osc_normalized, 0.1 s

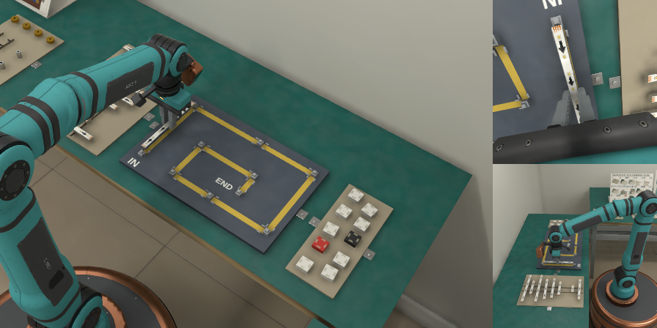R 542 -46 37, 0 0 -100, 24 97 0, 13. Camera -392 -541 1179, 60 18 -78, 36 -93 7

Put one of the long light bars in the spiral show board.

[0.000, 0.000, -0.022, 0.000, 0.000, 0.000, 1.00]
